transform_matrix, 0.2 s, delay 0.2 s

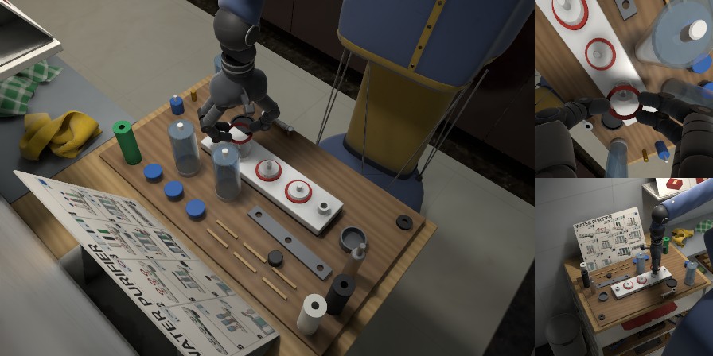R 623 -151 103, -1 -1 -100, 77 -63 0, 38, tips 0 -31 159, 15 30 160, -15 29 160. Camera 1069 231 760, -48 -32 -82, -60 80 4
matrix: 0.634 0.773 -0.006 0.623 0.773 -0.634 -0.007 -0.151 -0.009 0.000 -1.000 0.103; gripper: 0.038; thumb: 0.000 -0.031 0.159; index: 0.015 0.030 0.160; middle: -0.015 0.029 0.160

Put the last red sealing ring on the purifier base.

matrix: 0.633 0.774 -0.004 0.621 0.774 -0.633 0.000 -0.150 -0.002 -0.003 -1.000 0.079; gripper: 0.034; thumb: 0.000 -0.029 0.157; index: 0.015 0.028 0.159; middle: -0.015 0.028 0.159
